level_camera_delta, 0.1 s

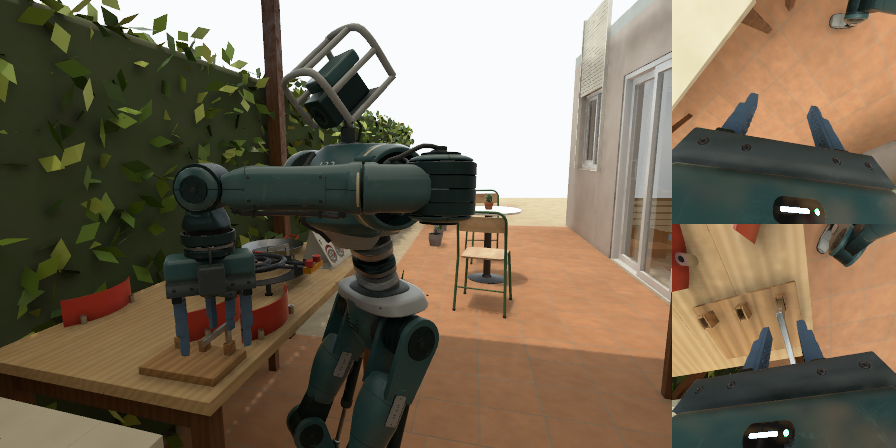R -274 367 882, 0 100 1, 95 0 -31, 36. L -171 240 520, 0 100 0, 95 0 31, 70. Base. Camera 471, 0 16 99, 100 3 0

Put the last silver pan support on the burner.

R500512500500500500500 L500500500 B500500500
